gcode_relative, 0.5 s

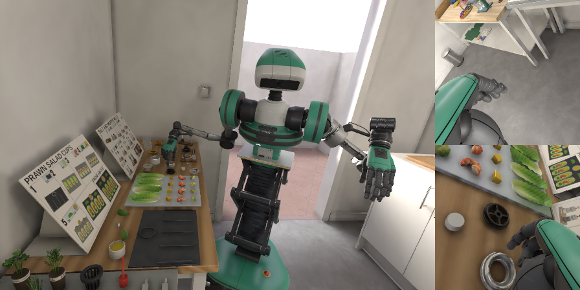R 85 -543 815, 1 0 -100, 99 13 1, 43, tips 15 7 124, 15 86 125, 6 43 74, -10 40 66, -21 39 59. L 371 386 1064, 0 0 -100, -100 0 0, 96, tips 15 12 123, 21 -106 124, 4 -106 125, -13 -107 122, -28 -104 102. Base. Camera 1182 157 1397, -88 -33 -33, -38 92 10

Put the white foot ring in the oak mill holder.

T1 G91 G1 X-0.1 Y-0.5 Z-3.7 A0.0 B0.0 C0.0 S29.7
T1 M100 (thumb) -0.1 11.0 0.0
T1 M100 (index) 0.0 -10.9 0.0
